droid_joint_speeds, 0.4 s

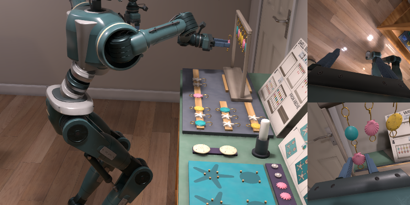R joints 102 -7 -125 69 33 -90 -61, 665 -31 172, 89 -45 -9, -45 -89 -1, 38. L joints -4 108 5 111 107 -84 22, 362 431 130, 0 0 -100, 0 -100 0, 110. Torso joints 276. Base. Camera -469 -1621 722, 39 82 -41, 91 -42 2

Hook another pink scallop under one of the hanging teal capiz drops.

[-0.14, 0.00, 0.06, -0.20, -0.27, 0.05, -0.06, 0.72, 0.00, 0.00, 0.00, 0.00, 0.00, 0.00, 0.00, 0.00, 0.001, 0.000, 0.000, 0.000]
